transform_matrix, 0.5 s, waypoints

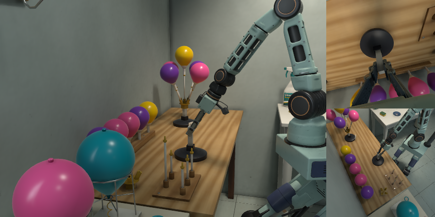R 437 -227 123, 49 -18 -86, 34 94 0, 19. Base. Camera 591 1079 517, -2 -98 -22, -100 3 -3
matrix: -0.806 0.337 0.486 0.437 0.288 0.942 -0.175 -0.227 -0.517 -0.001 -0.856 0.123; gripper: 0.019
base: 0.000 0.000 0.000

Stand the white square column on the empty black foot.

matrix: -0.806 0.336 0.486 0.437 0.287 0.942 -0.175 -0.227 -0.517 -0.002 -0.856 0.111; gripper: 0.001
